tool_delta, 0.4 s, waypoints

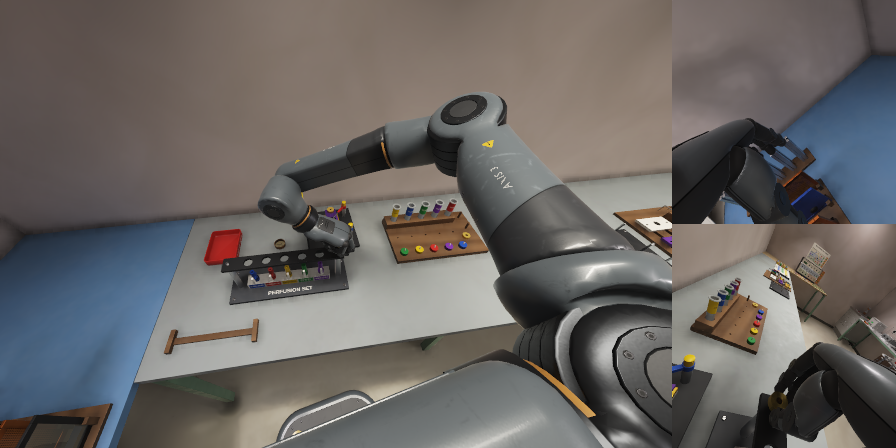R 5 498 366, 8 99 8, 98 -6 -18, 15, tips 16 29 124, 25 64 125, 6 58 124, -14 43 56. L -663 361 27, 0 100 0, 100 0 7, 96, tips 17 13 122, 29 -106 123, 6 -107 125, -18 -107 121. Base. Head -17 48. Camera 648, 0 74 67, 100 0 0

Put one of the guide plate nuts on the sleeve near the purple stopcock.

R500501498500500500486t505526491i499483494m500492496r500500500 L500500500 B500500500
